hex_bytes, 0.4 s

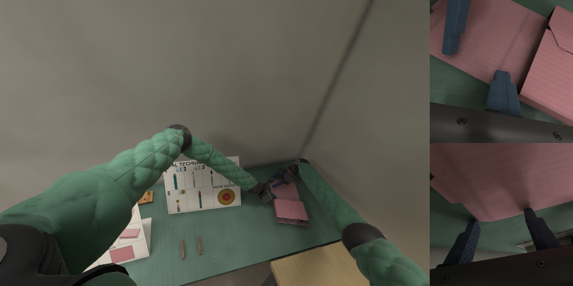R 386 893 677, -62 78 4, -13 -5 -99, 61. L 359 894 565, 72 68 13, 16 1 -99, 0. Base. Camera 910, 0 64 77, 100 0 0

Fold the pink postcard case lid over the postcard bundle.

7B07F878B8008008007397FC7F9808800800800FF3800800800
